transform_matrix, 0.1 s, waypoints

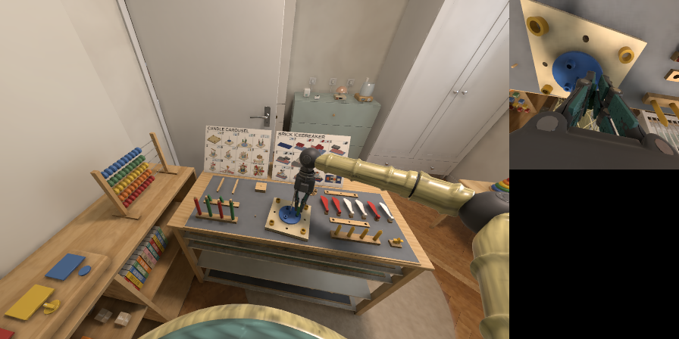R 686 -28 95, -30 2 -95, -4 -100 -1, 9. Base. Camera 133 24 705, 76 22 -61, 28 -96 0
matrix: 0.952 -0.036 -0.304 0.686 -0.032 -0.999 0.018 -0.028 -0.304 -0.007 -0.953 0.095; gripper: 0.009
base: 0.000 0.000 0.000

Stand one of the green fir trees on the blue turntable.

matrix: 0.949 -0.045 -0.311 0.685 -0.042 -0.999 0.017 -0.027 -0.311 -0.003 -0.950 0.089; gripper: 0.000
base: 0.000 0.000 0.001
